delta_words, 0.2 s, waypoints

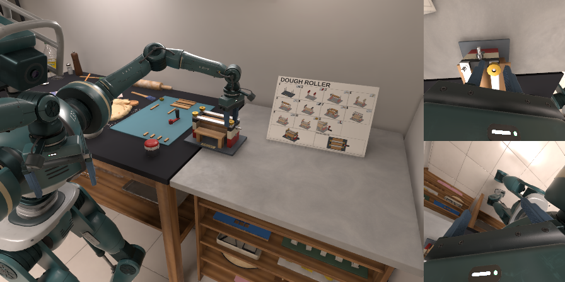R -353 440 507, 0 100 0, -93 -1 -38, 110. L 80 535 1023, 0 100 0, -70 0 -72, 42. Base. Camera 1573, 0 52 85, 100 0 0

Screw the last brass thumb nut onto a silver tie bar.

R right 0 L up 5 B500500500
